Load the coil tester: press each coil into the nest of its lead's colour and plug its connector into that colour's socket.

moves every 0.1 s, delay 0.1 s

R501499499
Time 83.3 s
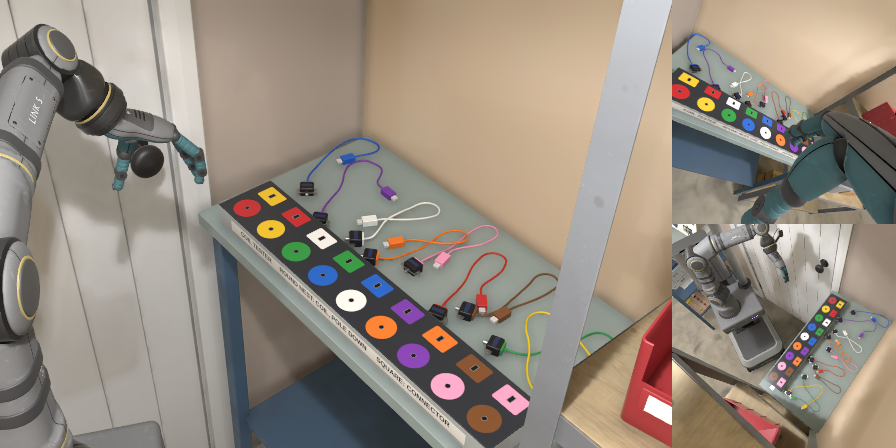C541 R447674475500600500597500525080t513490603i518589604m503590605e427638388

Rm500499500
Ri498500500m500484499
Ri496500500m500463488
Ri496500500m501452468
Ri497500500m502462463
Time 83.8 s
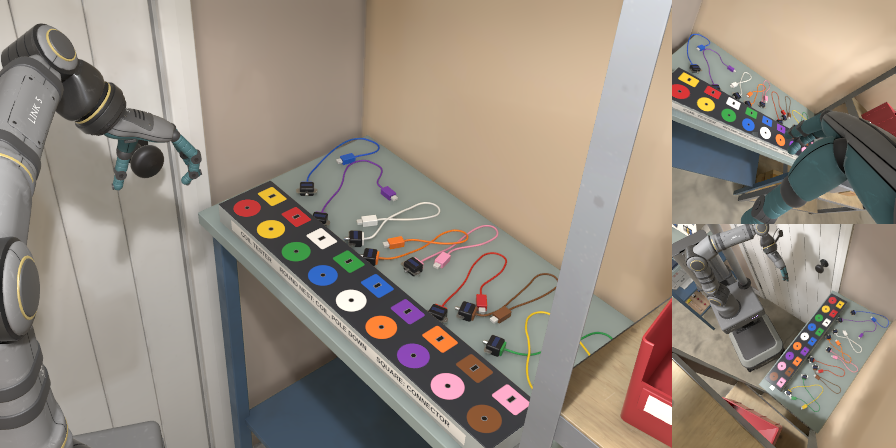C541 R447674475500600500597500525074t513490603i515589604m503564600e427638388

Rm502482471
hold
Rm500498494
Rm500500496
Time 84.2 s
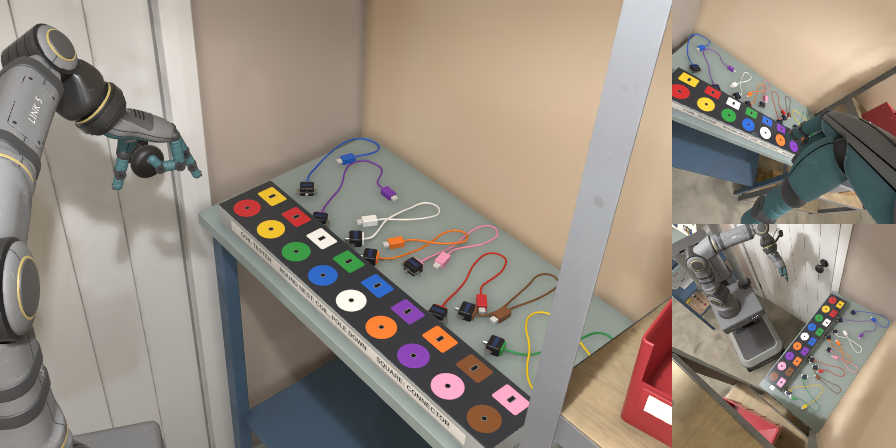C541 R447674475500600500597500525060t513490603i513589604m505537566e427638388

R504501493t500506501i499495501
R509502483t500511501i499489501
R516503468t500512501i500488501m500500499
R523503455t500513500i500487500
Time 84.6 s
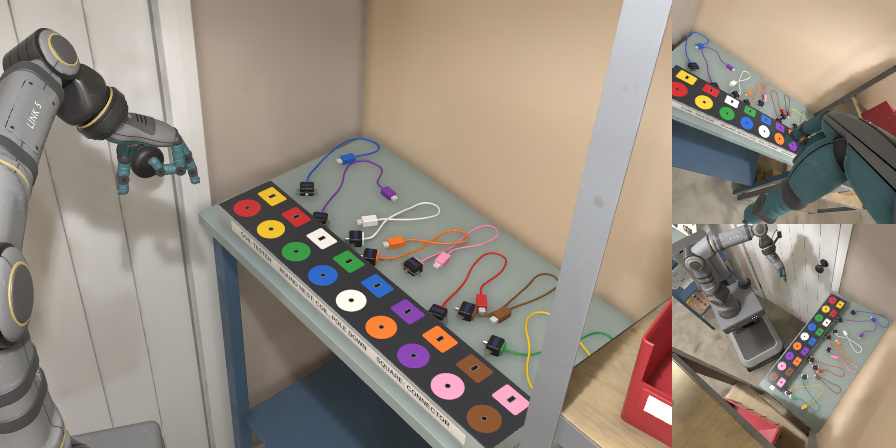C541 R449674472500600500597500525049t513497604i512581605m505537563e426638386

R527504445t500512500i500488500
R529505440t500512500i500488500
R530505439t500506500i500495500
R530505439t501520497i502482497m500500498
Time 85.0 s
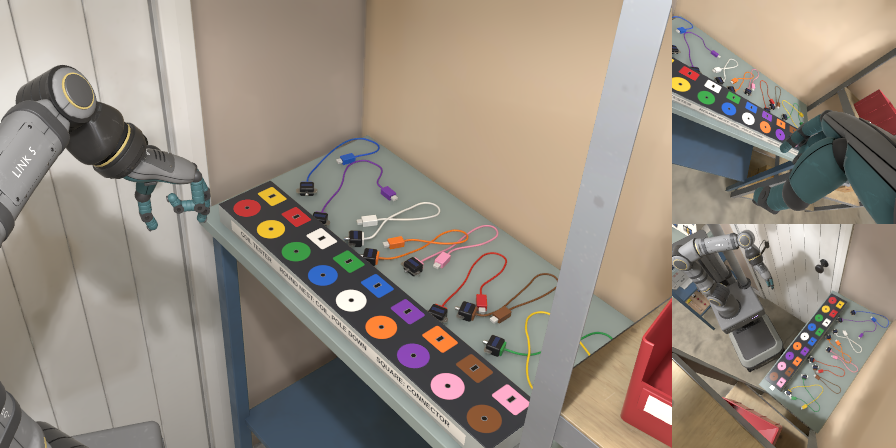C541 R457676455500600500597500525028t513511605i513567605m505537562e418640371

R530506439t500502500i500496500m500499500e484520457
R530506438t500502500m500500501
R530506438m500500501
R530506439
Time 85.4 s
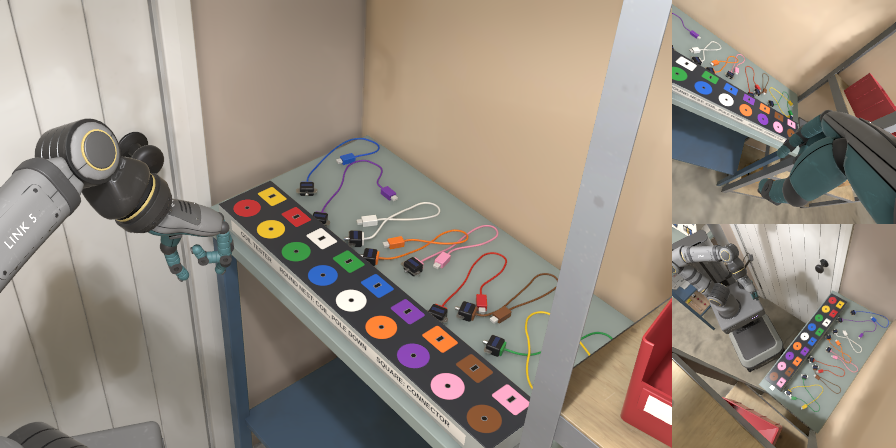C541 R467678434500600501597500525019t513517604i513561605m505536562e412647356

R530506439e492524467
R530506439e495524469
R531506439e495524473
R531506439e493523478
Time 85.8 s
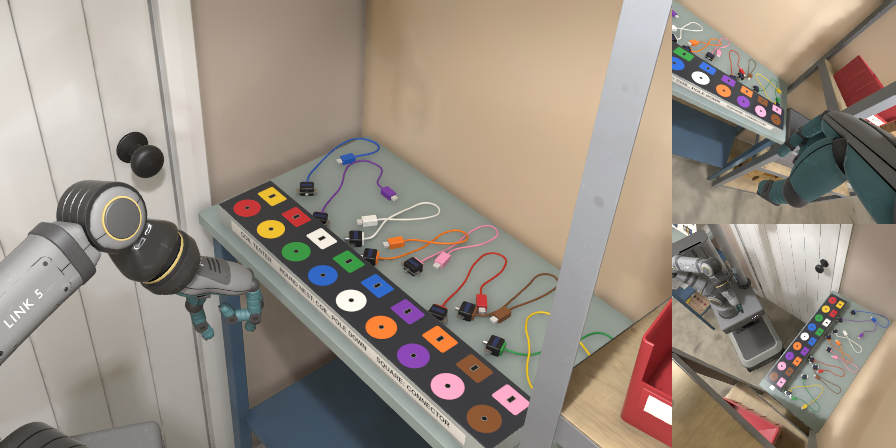C541 R477680414500600501597500526020t513516604i513562605m505537562e409655344

R530505440e493521482
R530505440e494519485
R527504445
R523504454
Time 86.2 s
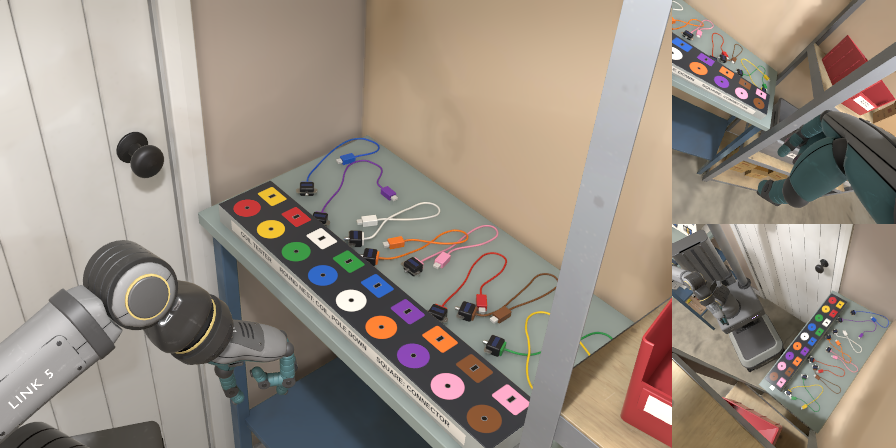C541 R486682394500600501597500526020t513516604i513562605m505537562e407662337

R516502468
R510501483
R505500493
hold
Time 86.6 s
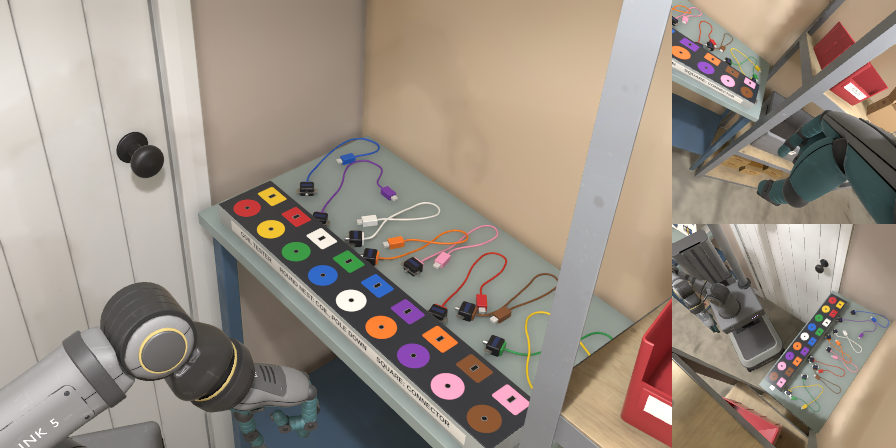C541 R491683384500600500597500526020t513516604i513562605m505537562e406666335

hold
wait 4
R502499501
hold
hold
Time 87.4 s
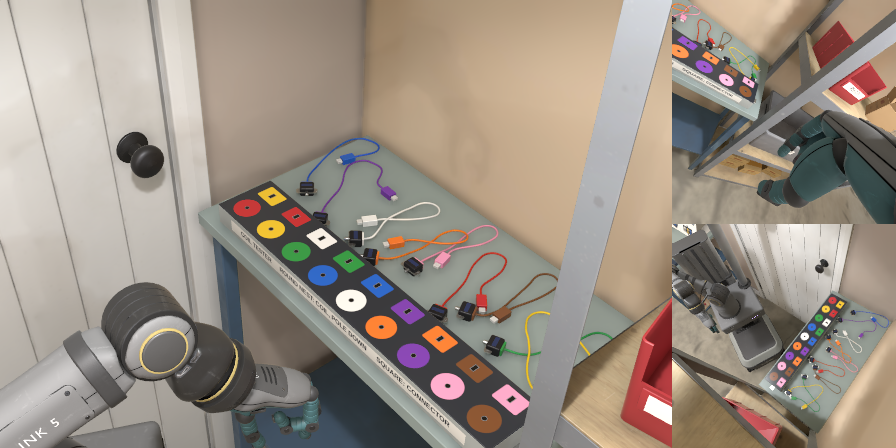C541 R491682384500600500597500525020t513516604i513562605m505537562e406665336

R502500500
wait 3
Re507505493
hold
R501500500e508506492
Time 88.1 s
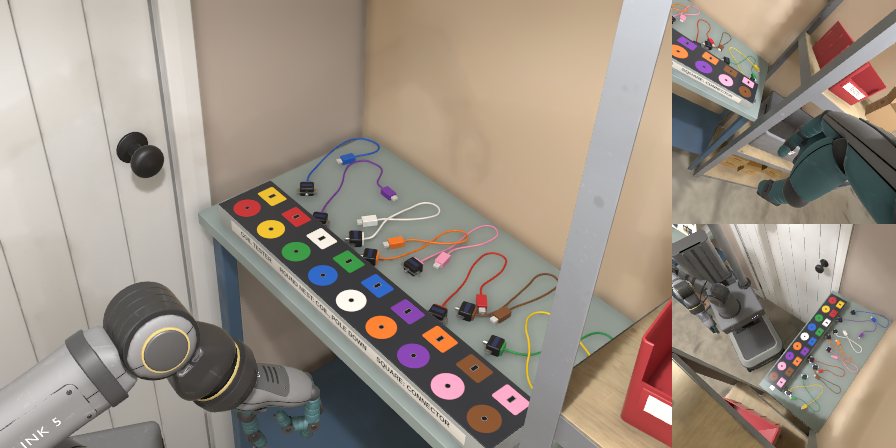C541 R492682384500600500597500525020t513516604i513562605m505537562e406665335

hold
hold
hold
hold
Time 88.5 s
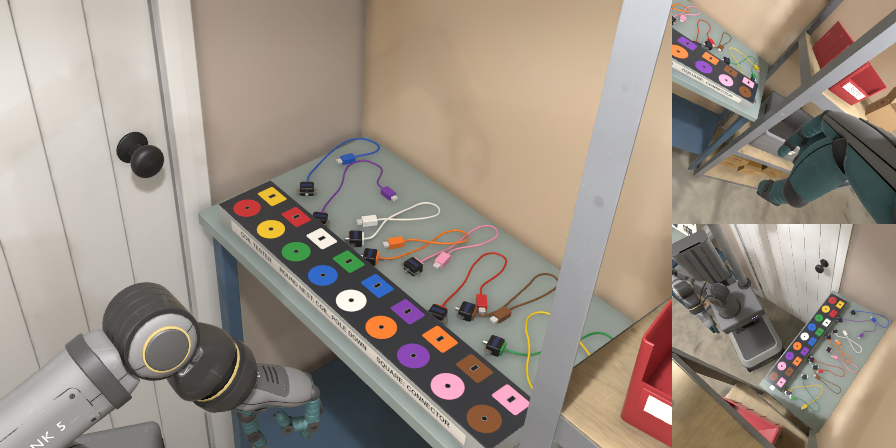C541 R492682384500600500597500525020t513516604i513562605m505537562e408667333

B502502505
B506508516
B511516532
B516524547
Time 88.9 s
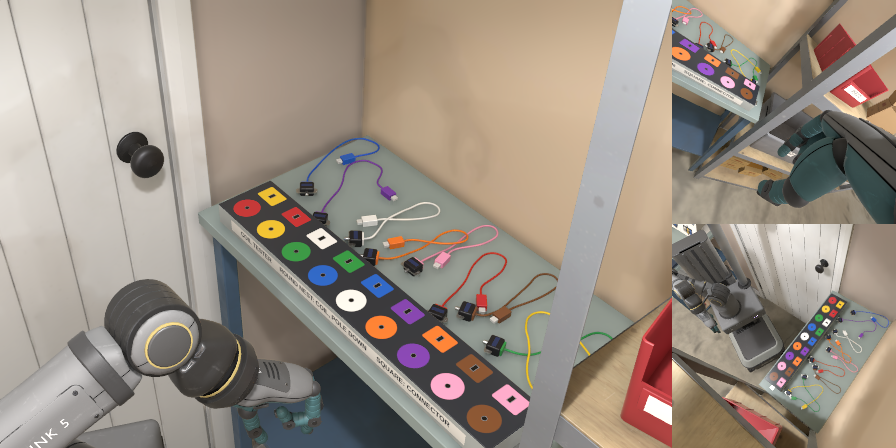C541 R492682386500600500596500527020t513516604i513562605m505537562e410667335

B519530559
B521534566
B522536569
B522535568
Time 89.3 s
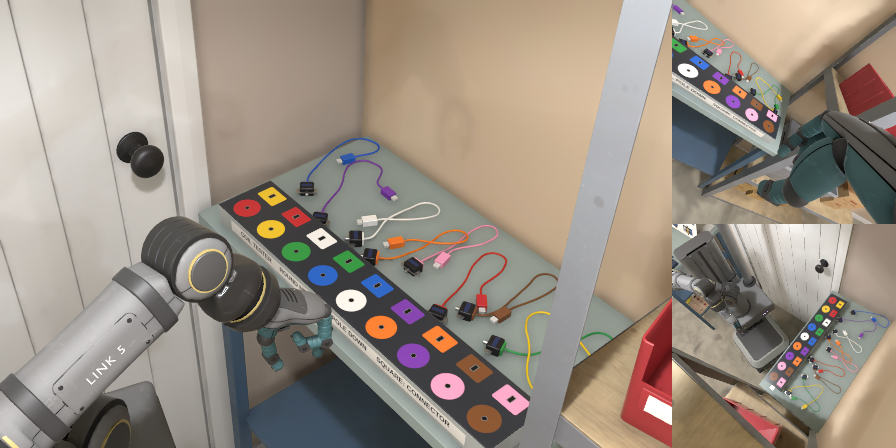C541 R494682413500600500590500543020t513516604i513562605m505537562e421667348

B521532563
B518527553
B514521541
B508513526
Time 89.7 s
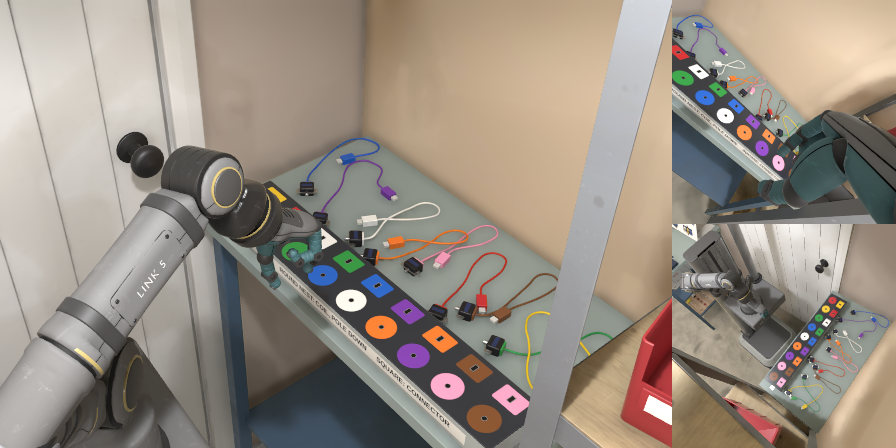C541 R491682444500600500581500559020t513516604i513562605m505537562e432667366

hold
hold
hold
hold
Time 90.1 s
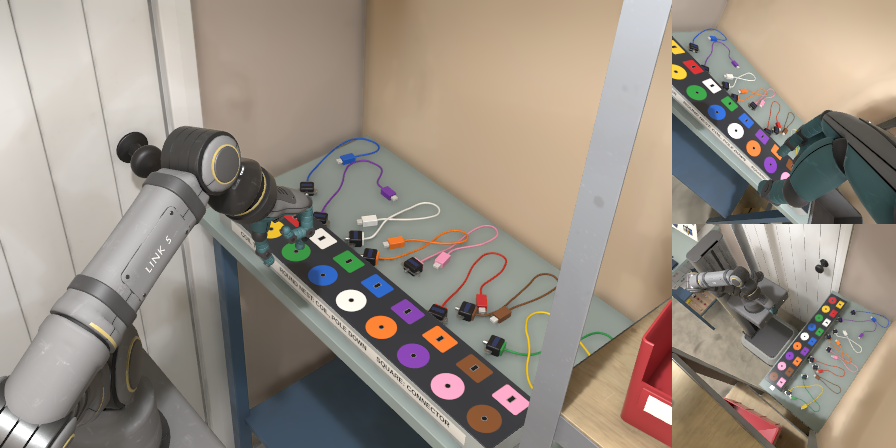C541 R488682451500600500578500563020t513516604i513562605m505537562e433667371

hold
hold
R502501501
R507508505499501500500
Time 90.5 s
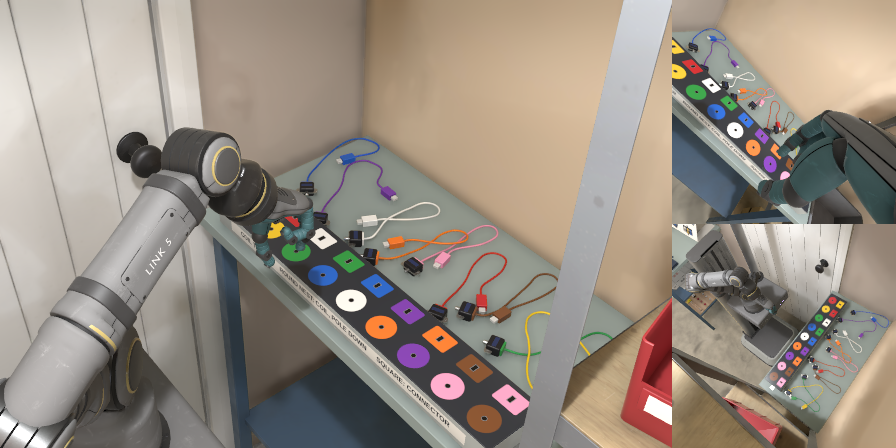C541 R489682451500600500578500563020t513516604i513562605m505537562e433667370

R513516509498503500500
R522524516496508500500
R529528520494513499500
R532528523493517499500e507460539
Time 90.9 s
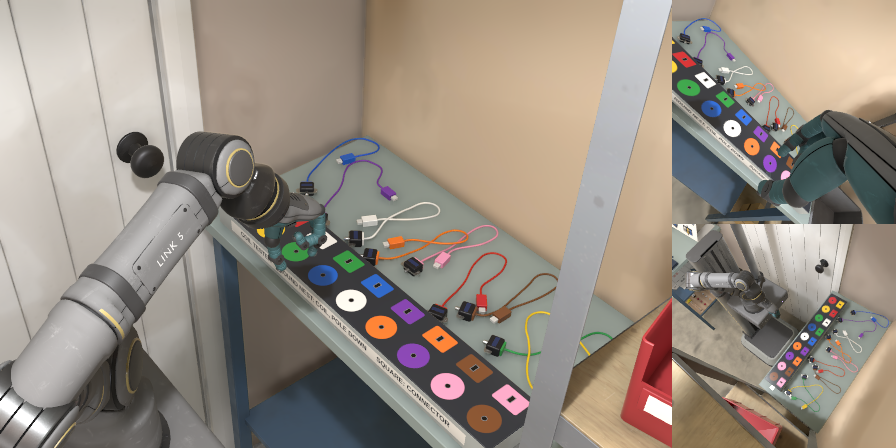C541 R493688454500600497581502558020t513516604i513562605m505537562e434664373

R533525524492519499500e509458548
R534522525491520499500e510459556
R533519524491519498500e509463560
R524513517494514498500
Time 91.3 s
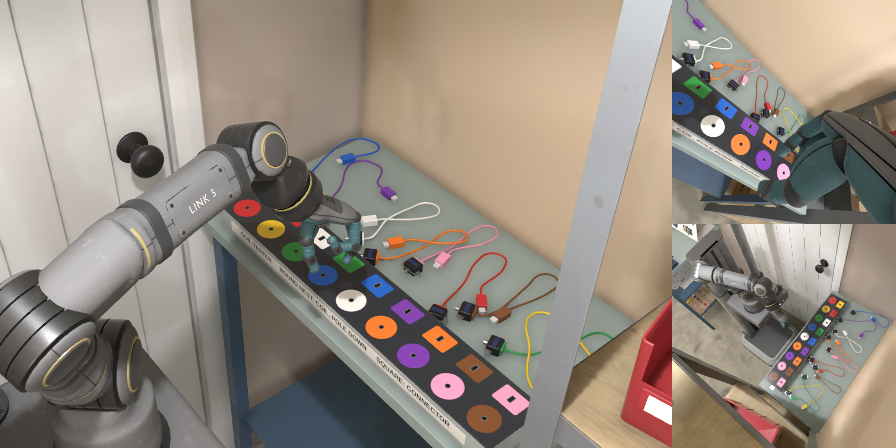C541 R504696461499599487592506540020t513516604i513562605m505537562e436650387

hold
R505502503
hold
hold
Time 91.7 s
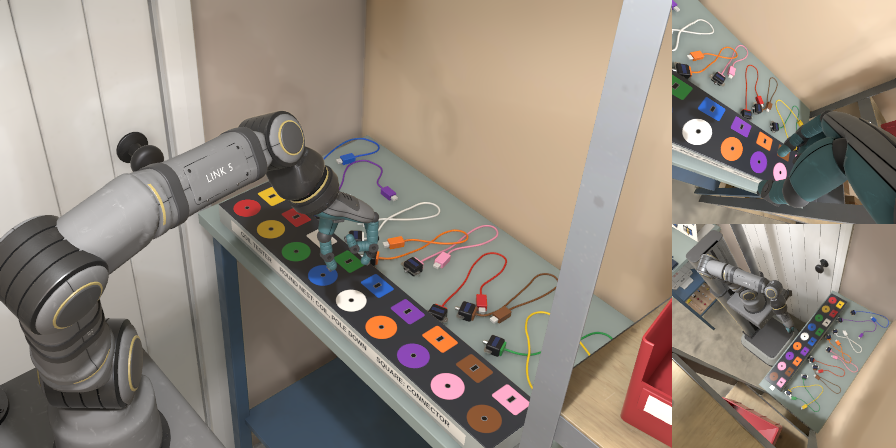C541 R508698464499599484595506531020t513516604i513562605m505537562e438644399

hold
R512505508497506500500
R523511515494513500500
R531516522491518500500
R534517525490520499500
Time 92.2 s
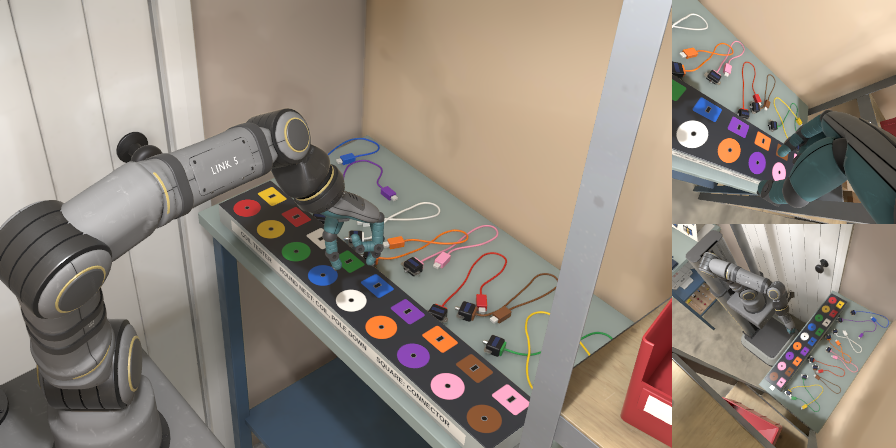C541 R511700466498598481597507525020t513516604i513562605m505537562e439641406

R535516525490520498500
R535516525491520498500
R535518524491520498500
R533520522491518499500
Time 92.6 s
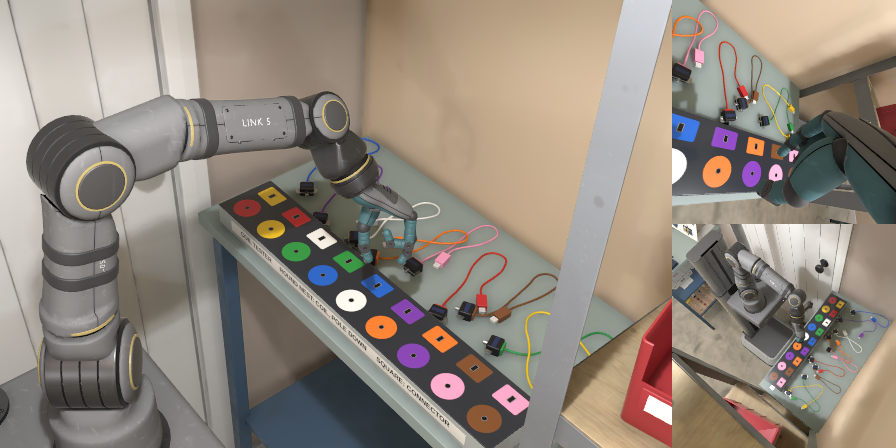C541 R522705474493595471600508501020t513516604i513562605m505537562e439640438

R524517516494513499500
hold
hold
hold
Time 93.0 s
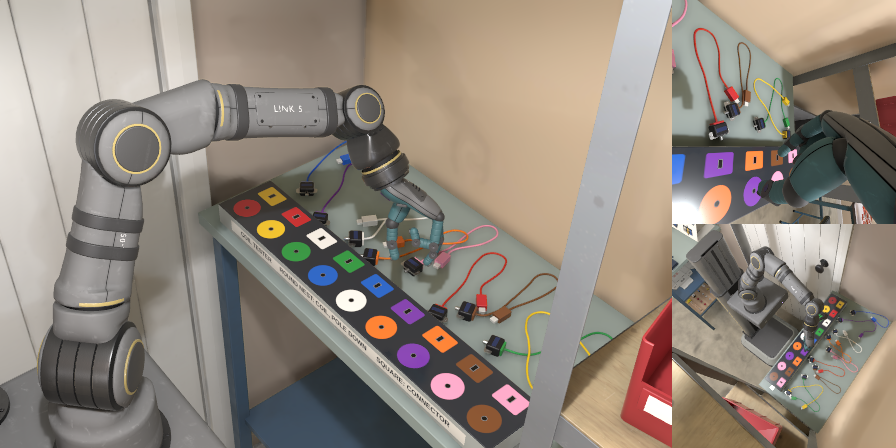C541 R530710480488593465598506483020t513516604i513562605m505537562e444649458

hold
hold
hold
R500500499
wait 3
R510507505497507500500
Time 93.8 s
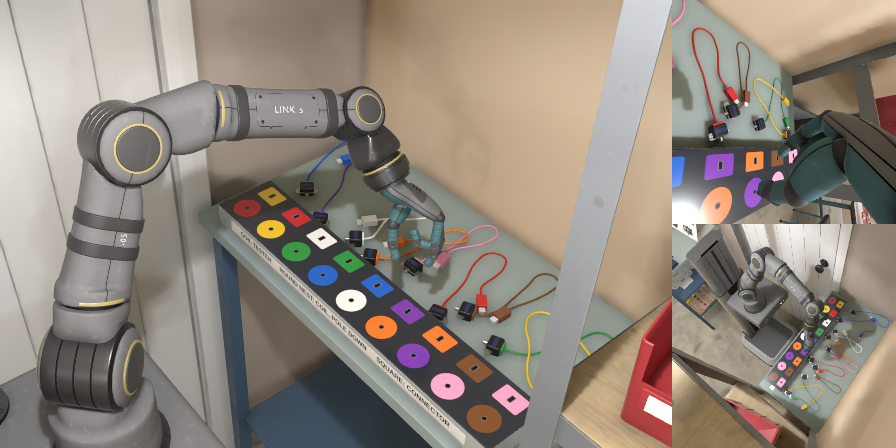C541 R530711480489593465598506483020t513516604i513562605m505537562e444649458

R520515512494513500500
R527525517491518499500
R527532518491519499500
R524541515491518499500
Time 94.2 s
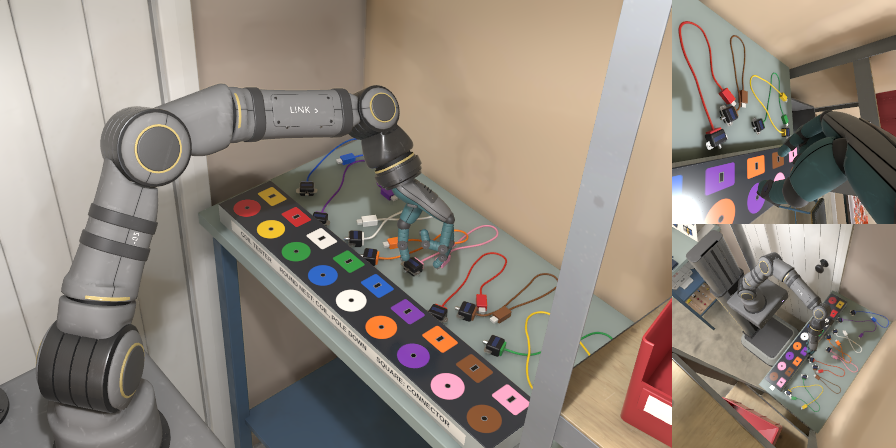C541 R535714483485591462596504472020t513516604i513562605m505537562e450656466

R520546512493516500500
R514546507495511500500
R508539503497507500500
R504526500
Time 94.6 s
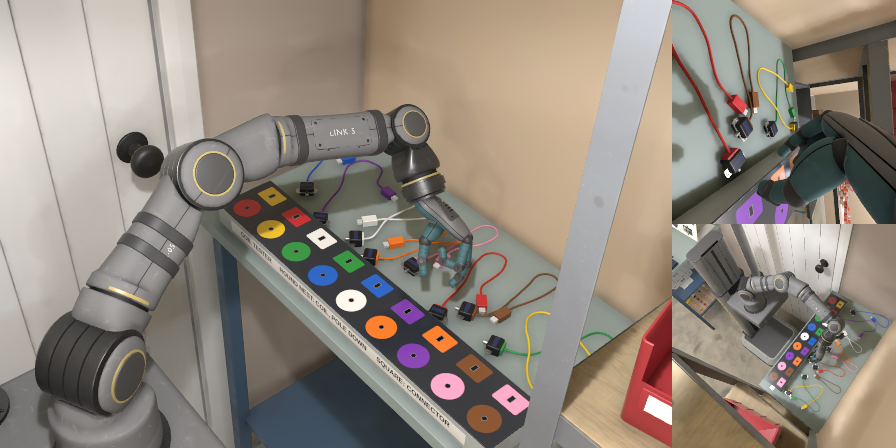C541 R542728487477587457589500454020t513516604i513562605m505537562e462675475

hold
hold
R500500500
hold
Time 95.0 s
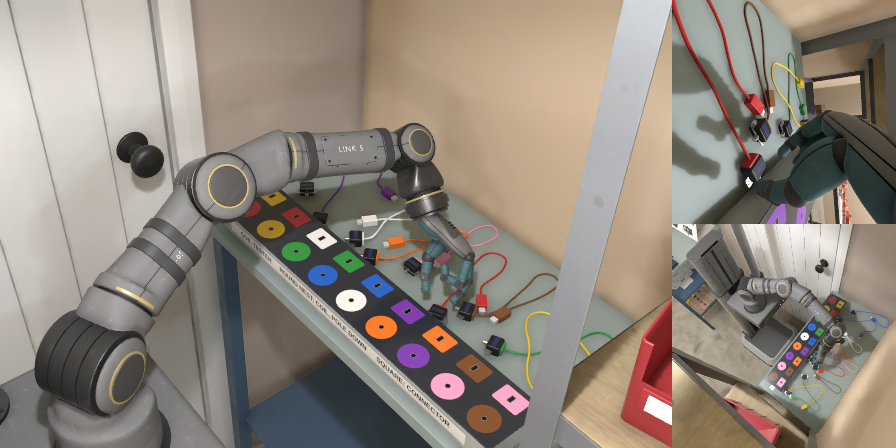C541 R543735487476587457587500451020t513516604i513562605m505537562e465680476

hold
hold
R500503499498500498500
R500506499494500495500
R500510499489499492500
